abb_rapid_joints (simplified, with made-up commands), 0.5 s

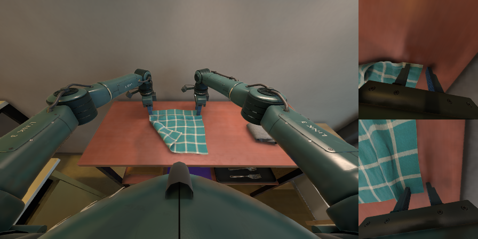R joints 79 2 -90 29 86 -82 -65, 620 -108 793, -3 0 -100, 100 3 -3, 40. L joints 79 13 -91 39 -93 81 -54, 618 165 793, -2 0 -100, 99 17 -2, 40. Torso joints 339. Base. Head 0 47. Camera 108 0 1267, 68 0 -73, 0 -100 0
T_ROB_R: MoveAbsJ [78.7,2.4,-89.8,28.7,85.5,-81.6,-65.4], v10, fine, tool0;
T_ROB_R: g_MoveTo 39.9;
T_ROB_L: MoveAbsJ [78.9,12.9,-90.7,38.7,-93.4,80.8,-54.1], v10, fine, tool0;
T_ROB_L: g_MoveTo 40.3;
Set_torso [339.4];
Set_base [0.0,0.0,0.0];
Set_head [0.0,47.1];

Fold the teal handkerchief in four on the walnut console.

T_ROB_R: MoveAbsJ [78.5,4.0,-90.8,32.1,86.3,-81.5,-63.5], v30, fine, tool0;
T_ROB_R: g_MoveTo 25.9;
T_ROB_L: MoveAbsJ [78.5,13.9,-90.8,40.7,-93.4,80.9,-53.1], v20, fine, tool0;
T_ROB_L: g_MoveTo 26.2;
Set_base [0.0,-0.2,0.0];
